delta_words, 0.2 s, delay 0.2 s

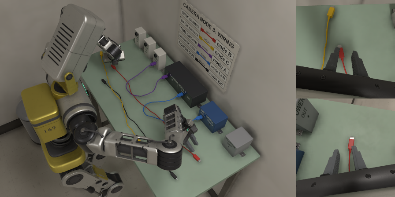R 211 1160 660, 50 82 -30, -52 1 -85, 30. L -188 1158 1215, -11 82 56, 98 0 20, 30. Base. Camera 1222, 0 78 63, 100 -1 0

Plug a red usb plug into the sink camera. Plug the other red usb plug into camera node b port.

R right 10 down 13 near 21 tipnear 1 cw 8 tipright 1 L left 8 down 14 away 3 ccw 9 B500500500
